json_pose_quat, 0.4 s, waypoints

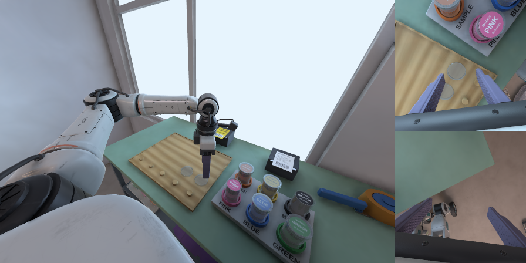R 329 -400 273, 0 0 -100, -42 -91 0, 128. L 412 321 107, -1 -1 -100, -68 -74 1, 72. Base. Camera 131 66 502, 58 63 -52, 73 -68 0
{"right": {"position": [0.329, -0.400, 0.273], "rotation": [0.001, 0.977, -0.215, 0.000], "gripper": 0.128}, "left": {"position": [0.412, 0.321, 0.107], "rotation": [0.005, 0.932, -0.363, -0.001], "gripper": 0.072}, "base": [0.000, 0.000, 0.000]}

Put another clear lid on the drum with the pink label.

{"right": {"position": [0.330, -0.400, 0.273], "rotation": [0.002, 0.977, -0.215, 0.000]}, "left": {"position": [0.410, 0.343, 0.056], "rotation": [0.002, 0.922, -0.388, -0.003]}}
